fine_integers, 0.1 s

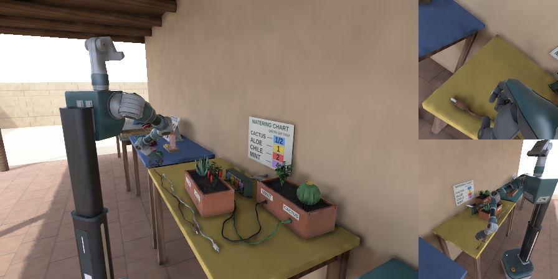R 565 85 49, 5 7 -100, 75 -66 -1, 16, tips 17 25 107, 17 69 108, 6 44 74, -10 40 66, -21 39 60. Base. Camera -773 -872 626, 91 36 -23, 37 -93 -1
56499,8461,4947,-28238,-12766,-1190,1615,1677,2506,10656,1711,6880,10814,605,4363,7397,-982,4022,6604,-2146,3888,5953,0,0,0

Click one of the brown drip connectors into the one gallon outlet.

58003,10093,3394,-27990,-13246,-1168,1618,1670,2489,10656,1631,6898,10802,574,4387,7339,-994,4077,6551,-2092,3896,5879,-1,7,-1
